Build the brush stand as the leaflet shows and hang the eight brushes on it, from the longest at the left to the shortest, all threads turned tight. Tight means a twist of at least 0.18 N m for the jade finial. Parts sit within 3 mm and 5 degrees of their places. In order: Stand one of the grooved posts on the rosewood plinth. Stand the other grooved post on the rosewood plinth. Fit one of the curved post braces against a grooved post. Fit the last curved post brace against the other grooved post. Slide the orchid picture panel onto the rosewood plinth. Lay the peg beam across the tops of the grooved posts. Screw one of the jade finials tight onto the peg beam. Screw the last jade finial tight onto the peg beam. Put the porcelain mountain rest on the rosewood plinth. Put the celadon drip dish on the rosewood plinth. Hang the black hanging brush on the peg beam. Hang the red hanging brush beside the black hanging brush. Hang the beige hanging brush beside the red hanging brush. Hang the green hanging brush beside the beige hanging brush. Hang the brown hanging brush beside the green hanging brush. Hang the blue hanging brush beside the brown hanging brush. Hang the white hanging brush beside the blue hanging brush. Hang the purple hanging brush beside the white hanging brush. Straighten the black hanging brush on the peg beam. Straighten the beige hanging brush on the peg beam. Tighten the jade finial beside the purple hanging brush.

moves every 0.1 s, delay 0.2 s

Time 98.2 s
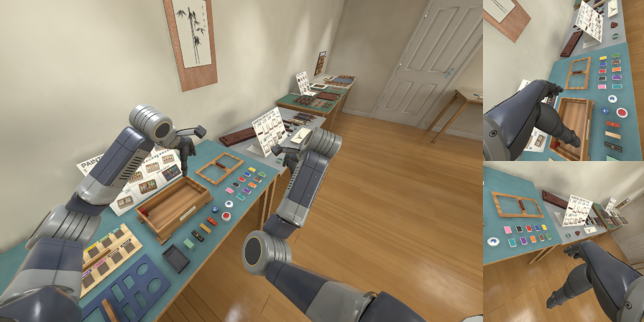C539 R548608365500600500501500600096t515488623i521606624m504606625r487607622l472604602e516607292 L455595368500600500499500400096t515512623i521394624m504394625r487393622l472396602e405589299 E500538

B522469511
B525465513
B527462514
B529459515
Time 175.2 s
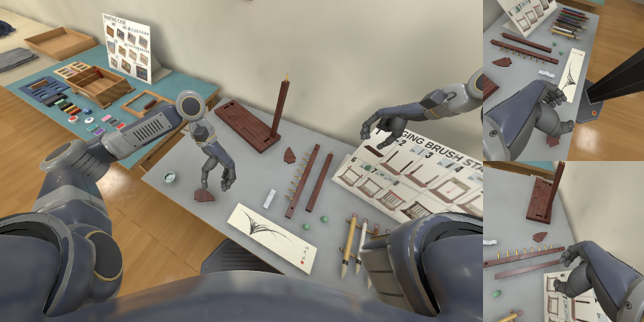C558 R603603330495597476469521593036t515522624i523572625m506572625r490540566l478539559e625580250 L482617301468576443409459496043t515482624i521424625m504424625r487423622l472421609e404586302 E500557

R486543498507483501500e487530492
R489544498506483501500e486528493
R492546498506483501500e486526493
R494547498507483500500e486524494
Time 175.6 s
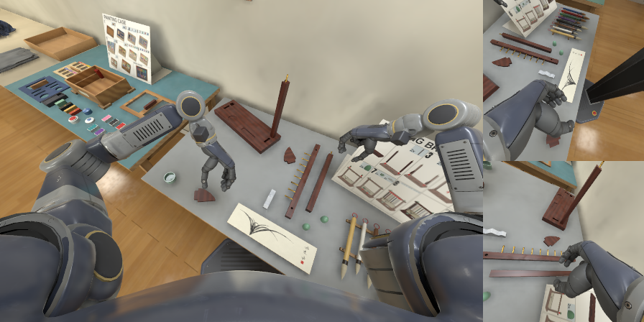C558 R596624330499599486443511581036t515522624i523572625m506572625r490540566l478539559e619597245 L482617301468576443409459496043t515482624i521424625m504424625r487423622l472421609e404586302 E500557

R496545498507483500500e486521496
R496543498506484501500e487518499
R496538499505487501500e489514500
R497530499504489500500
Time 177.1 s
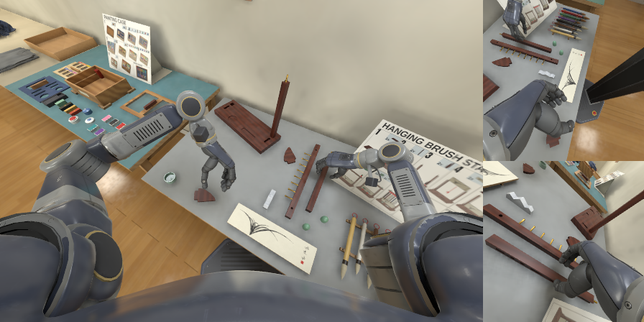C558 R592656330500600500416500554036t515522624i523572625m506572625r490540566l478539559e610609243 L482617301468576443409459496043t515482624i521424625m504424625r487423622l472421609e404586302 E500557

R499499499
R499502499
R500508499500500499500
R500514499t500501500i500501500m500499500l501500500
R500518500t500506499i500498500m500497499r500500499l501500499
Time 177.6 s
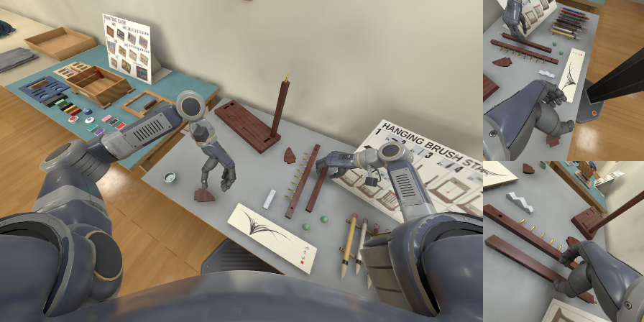C558 R592656331500600500416500554036t515522624i523572625m506572625r490540566l478539559e610610243 L482617301468576443409459496043t515482624i521424625m504424625r487423622l472421609e405586302 E500557

R500519500t500501500i500501500m500499500r499500500l501500500
R499517499t500505499i500498500m500498499r500500499
R499513499t500497501i500499501m500501501r500500501l500500501
R499509499
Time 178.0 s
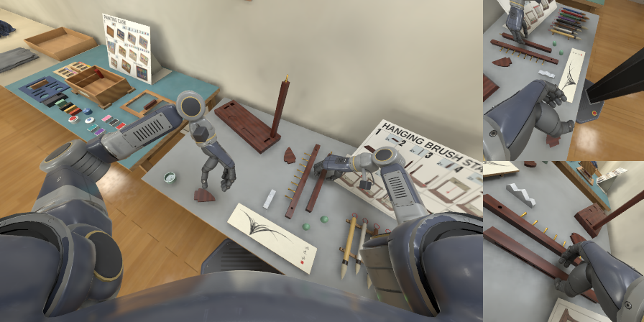C558 R592664331500600500416500554031t515525624i523572625m506571625r490540565l479539559e608612244 L482617301468576443409459496043t515482624i521424625m504424625r487423622l472421609e405586302 E500557

R500505499t500502501i500495500m500496501
Ri500494500
Rt500505500i500494500m500494500
Rt500505500i500494500m500494500
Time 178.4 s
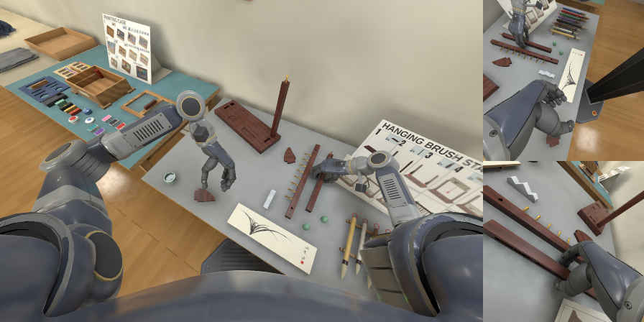C558 R593668331501600500416500554028t515525625i524568626m506569626r490540566l479539560e607614244 L482617301468576443409459496043t515482624i521424625m504424625r487423622l472421609e405586302 E500557

Rt500505500i500494500m500494500
Rt500505500i500499500m500494500
Rt500504499i500497499m500497499r500500499
Rt501509497i499494498m500496497r500500497l500500498
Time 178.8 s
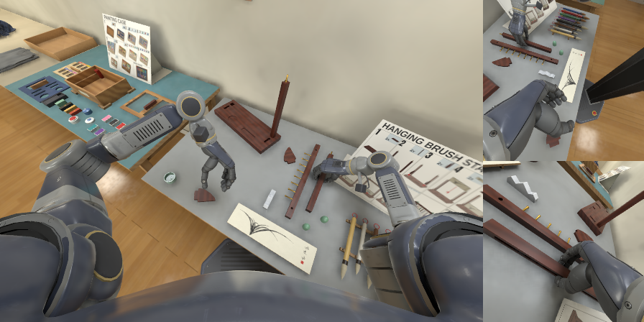C558 R592668331501600500416500554019t515529625i524563626m506563626r490540566l479539560e607614244 L482617301468576443409459496043t515482624i521424625m504424625r487423622l472421609e405586302 E500557

Rt501514495i499492497m500493496
Rt501515495r500500497l501500497
Ri499492498m500492497r500500497
R499497499r500500497l501501497
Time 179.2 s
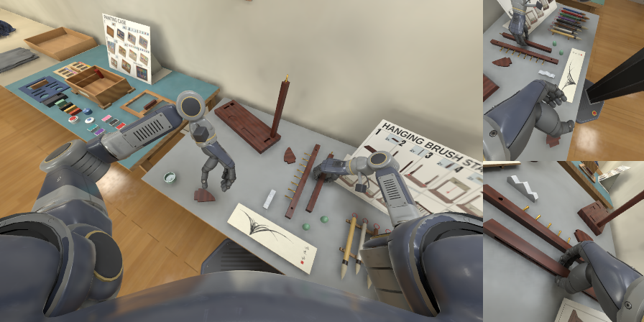C558 R593669331501600500416500554016t515530624i524562625m506562625r490540563l479539557e607614244 L482617301468576443409459496043t515482624i521424625m504424625r487423622l472421609e404586302 E500557

R499491499r500500497
R499483500r500500497l500500498e507492501
R499476500r500501497l500500498e510490501
R500472499
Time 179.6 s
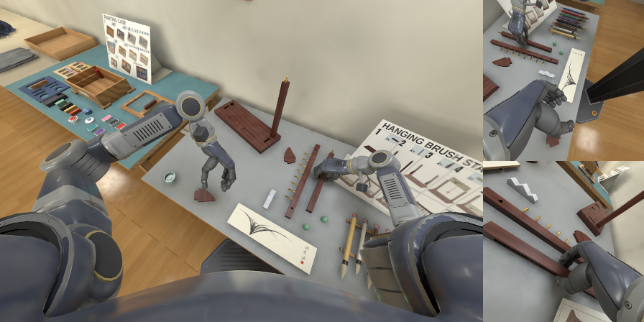C558 R592666331501600500416500554016t515530624i524561626m507562626r490540560l479540554e607613243 L482617301468576443409459496043t515482624i521424625m504424625r487423622l472421609e404586302 E500557

R500472499r500501498l500501498
R499477499
R499488499
Rr499501499l500501499
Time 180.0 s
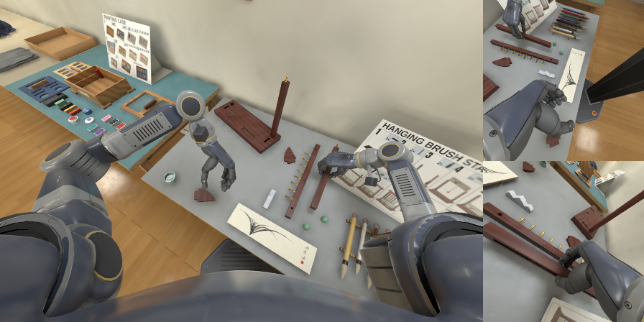C558 R592654331501600500416500554016t515530624i524561626m507562626r491541557l479541552e611609243 L482617301468576443409459496043t515482624i521424625m504424625r487423622l472421609e404586302 E500557

hold
hold
R488496497t502515496r500502499
R475493494
R465491492e496504497
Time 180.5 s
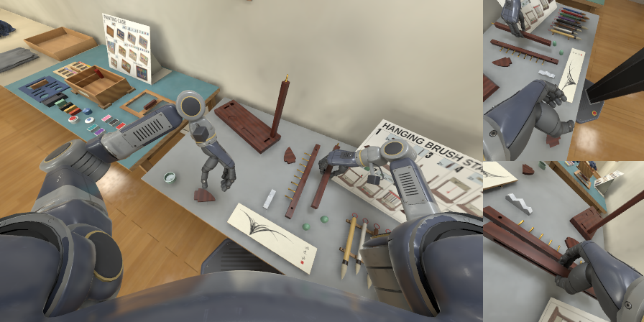C558 R592653331501600500416500554016t515530624i524561626m507562626r490542556l478542551e611609243 L482617301468576443409459496043t515482624i521424625m504424625r487423622l472421609e404586302 E500557

R460490491e496504498
R456489491e495505500
R454489490e494506502
R454489490
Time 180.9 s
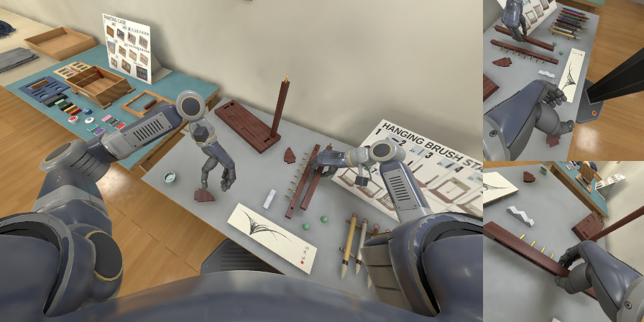C558 R579650328501600500416501554016t516530624i524561626m507562625r490543555l478542551e609611242 L482617301468576443409459496043t515482624i521424625m504424625r487423622l472421609e405586302 E500557

R454488490
R454488490
R454489490
R454489490
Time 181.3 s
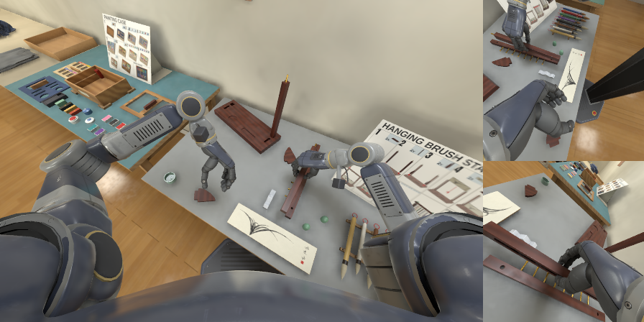C558 R556645324501600500416501554016t516530624i524561626m507562625r490543555l478542551e606614244 L482617301468576443409459496043t515482624i521424625m504424625r487423622l472421609e405586302 E500557

R454489490e495503523
R456489490e493502526
R459489491
R465491492500500501500
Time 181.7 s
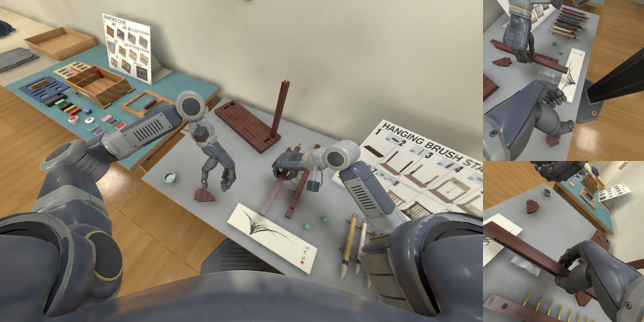C558 R539641321501600500416501554016t516530624i524561626m507562625r490543555l478542551e604616251 L482617301468576443409459496043t515482624i521424625m504424625r487423622l472421609e405586302 E500557

R472493493
R484495496
R495498498
hold
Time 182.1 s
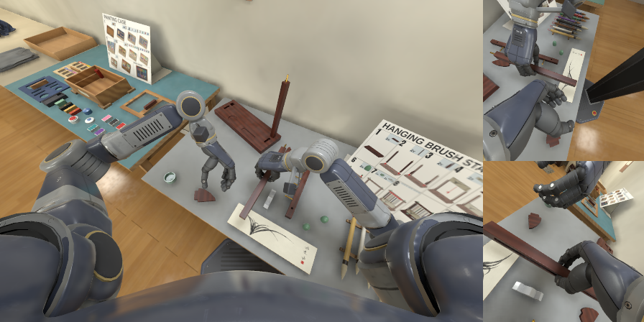C558 R523637318500600500416501554016t516530624i524562626m507562625r490543555l478542551e600618260 L482617301468576443409459496043t515482624i521424625m504424625r487423622l472421609e405586302 E500557

hold
hold
hold
hold
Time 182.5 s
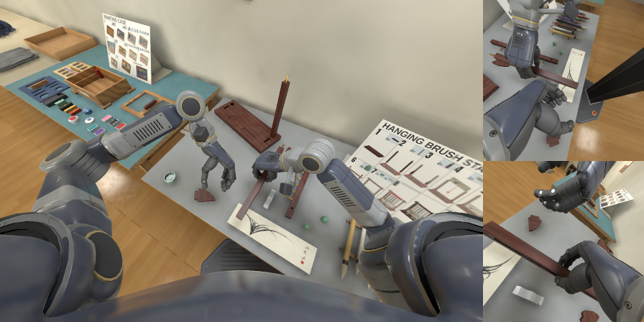C558 R522637318500600500416500554016t516530624i524562626m507562625r490543555l478542551e599618261 L482617301468576443409459496043t515482624i521424625m504424625r487423622l472421609e405586302 E500557

R500500499
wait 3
B502502502
B507510507
B515520515
B523531523
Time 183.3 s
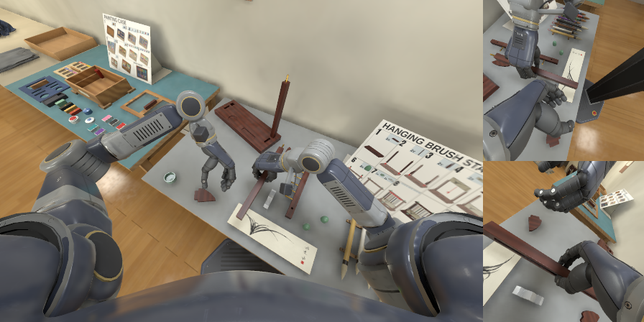C558 R522637318500600500416500554016t516530624i524562626m507562625r490543555l478542551e599618261 L482617301468576443409459496043t515482624i521424625m504424625r487423622l472421609e404586302 E500557

B529539529
B533546534
R499499499500500499500 B535549537
B536550538
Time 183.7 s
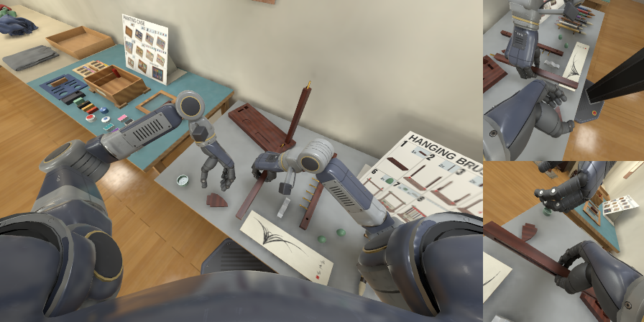C558 R521637318500600500416500554016t516530624i524562626m507562625r490543555l478542551e595618265 L481617302468576443409459496043t515482624i521424625m504424625r487423622l472421609e400586302 E500557

B535549537
B532545534
B528539529
B523531523
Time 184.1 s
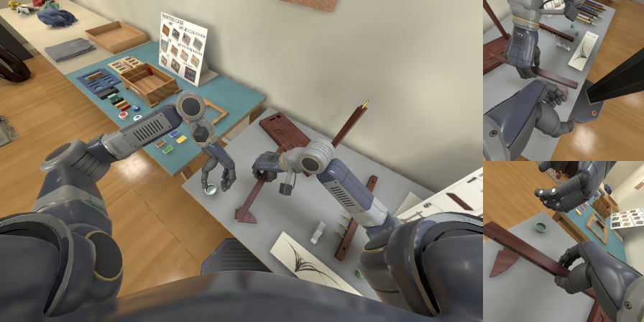C558 R522637318501600500416501554016t516530624i524562626m507562625r490543555l478542551e599618261 L482617301468576443409459496043t515482624i521424625m504424625r487423622l472421609e405586301 E500557

B516522517
R503499498 B508511509
hold
hold
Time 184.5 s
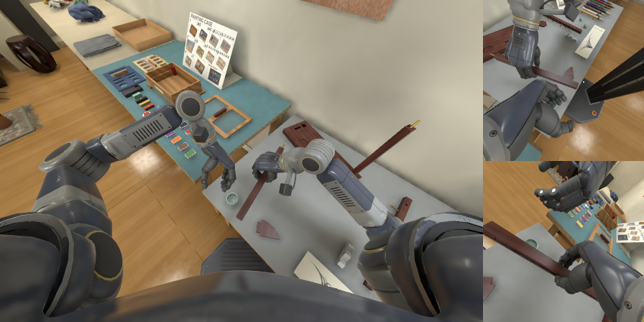C558 R523637317501600500416501554016t516530624i524562626m507562625r490543555l478542551e601618260 L482617300469576443409459496043t515482624i521424625m504424625r487423622l472421609e406586300 E500557

hold
hold
hold
hold
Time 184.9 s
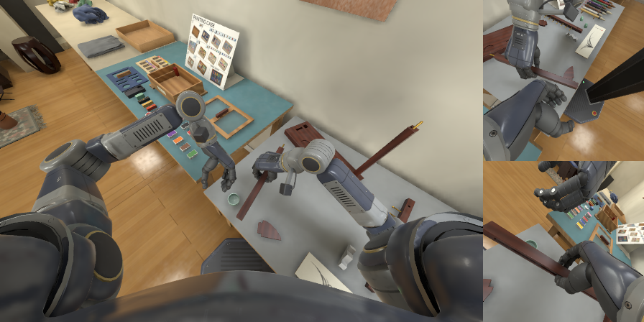C558 R522637318501600500416500554016t516530624i524562626m507562625r490543555l478542551e598618262 L482617301468576444409459496043t515482624i521424625m504424625r487423622l472421609e404586302 E500557

hold
hold
R506496507503501497500
R512492517506503494500
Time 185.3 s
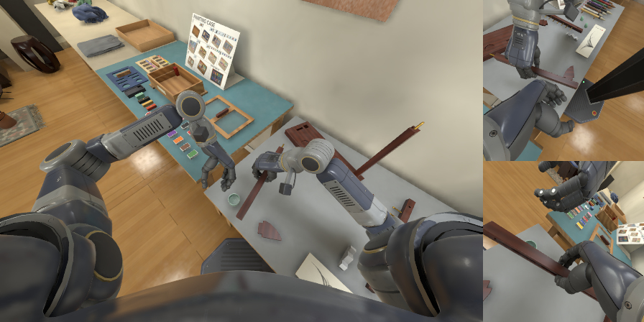C558 R522637318501600500416501554016t516530624i524562626m507562625r490543555l478542551e599618261 L482617301468576443409459496043t515482624i521424625m504424625r487423622l472421609e405586301 E500557

R517489524508504491500
R521488528510504489500
R523487530512504488500
R524486532512505487500
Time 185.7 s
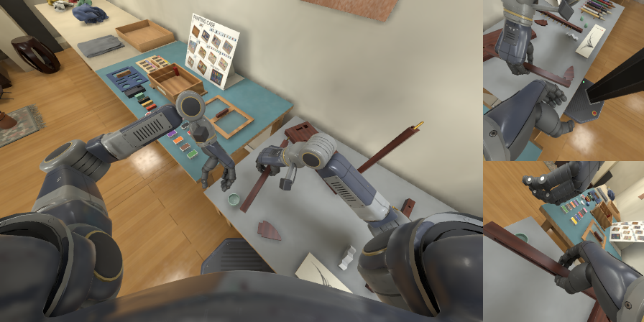C558 R528634326512599509418504558016t516530624i524562626m507562625r490543555l478542551e602613268 L482617301468576443409459496043t515482624i521424625m504424625r487423622l472421609e405586302 E500557

R524485533512505487500
R523485533512505488500
R523485532512505487500e506483515
R524485532512505487500e505483515
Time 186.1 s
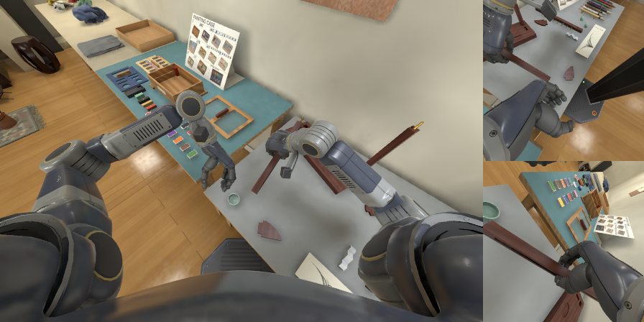C558 R539629340529593522423509564016t516530624i524562626m507562625r490543555l478542551e604608274 L482617301468576443409459496043t515482624i521424625m504424625r487423622l472421609e405586302 E500557

R523485533512504487500i499491497m499493498e504485513
R524485533513505487500e502487512
R524486533513505487500
R524487533512505488500
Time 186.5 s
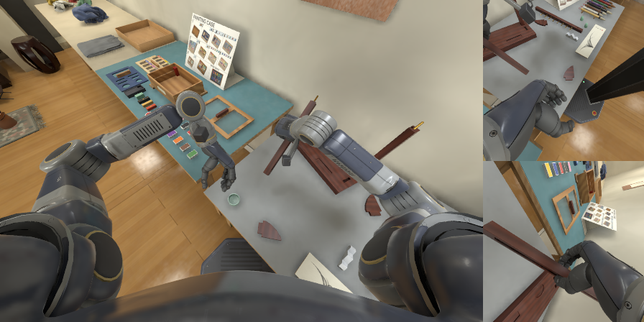C558 R551621357551578536431511572016t516530624i524561626m507562626r490543555l478542551e606600281 L482617301468576443409459496043t515482624i521424625m504424625r487423622l472421609e405586301 E500557

R524488533512505488500
R524489533512504487500
R524491533512504487500
R524493533512505487500e497493509
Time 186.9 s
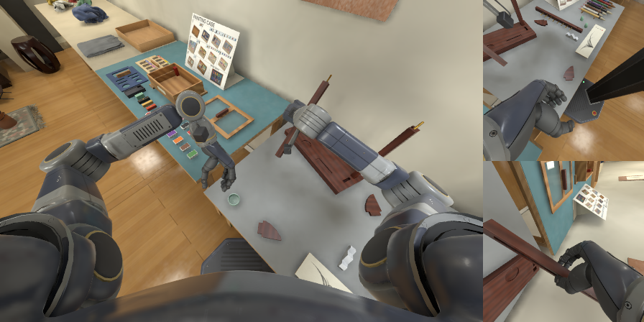C558 R562616370565562543438510578016t516530624i525561626m506561626r490543555l478542551e606597284 L482617301468576443409459496043t515482624i521424625m504424625r487423622l472421609e405586301 E500557

R524497533512505487500e495495509
R524501534513504487500e493500508
R525505534512504487500e490503509
R525507533512505488500e488503511
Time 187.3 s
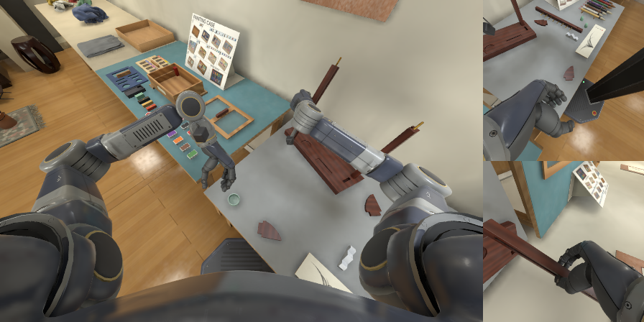C558 R573612385579540547446508584016t516530624i525561626m506561626r490543555l478542551e604594288 L482617301468576443409459496043t515482624i521424625m504424625r487423622l472421609e405586301 E500557

R523508531511504489500
R520509528510503489500
R516509522508503491500
R511510514506502494500
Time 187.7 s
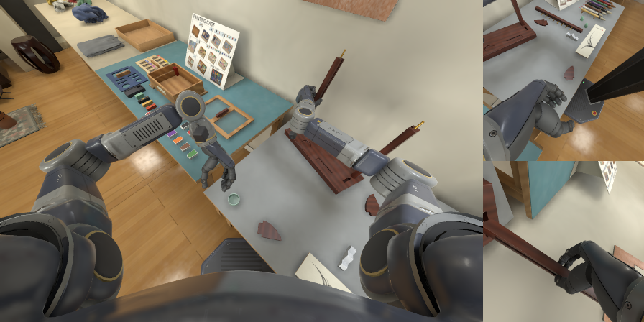C558 R585613400588516545454502589016t516530624i525561626m506561626r490543555l478542551e599595292 L482617301468576443409459496043t515482624i521424625m504424625r487423622l472421609e405586301 E500557

R506510507
R502510502501500499500
R500508499
R499506498
